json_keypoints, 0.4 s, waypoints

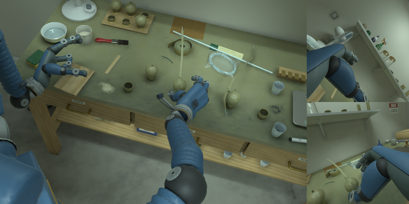R 830 364 115, 24 75 -62, 96 -9 26, 98, tips 27 13 198, 42 138 200, 11 137 200, -18 65 106. L 452 671 215, 95 -28 9, -26 -95 -18, 154, tips 26 18 196, 41 -167 199, 11 -168 200, -18 -64 107. Camera 180 -322 1246, 34 48 -80, 86 -50 7
{"right": {"points": [801.5, 275.0, 189.6, 773.3, 369.8, 99.4, 887.1, 359.2, 130.4], "thumb": [26.8, 13.3, 198.2], "index": [41.6, 138.0, 199.8], "middle": [11.0, 137.3, 199.6], "ring": [-18.3, 64.8, 106.4]}, "left": {"points": [337.5, 705.3, 203.8, 429.1, 589.0, 199.2, 475.0, 753.4, 230.4], "thumb": [26.4, 17.7, 196.3], "index": [41.4, -166.8, 198.6], "middle": [10.9, -167.6, 199.6], "ring": [-18.1, -64.5, 107.1]}}

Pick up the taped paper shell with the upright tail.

{"right": {"points": [814.3, 317.4, 150.3, 793.6, 411.3, 61.6, 893.8, 401.6, 89.4], "thumb": [25.9, 20.5, 197.9], "index": [41.6, 130.1, 199.8], "middle": [10.9, 129.3, 199.6], "ring": [-18.2, 64.6, 106.7]}, "left": {"points": [338.0, 705.8, 203.5, 429.6, 589.4, 198.8, 475.5, 753.9, 230.3], "thumb": [26.4, 17.3, 196.4], "index": [40.8, -167.0, 198.5], "middle": [10.6, -167.6, 199.6], "ring": [-18.1, -64.5, 107.0]}}
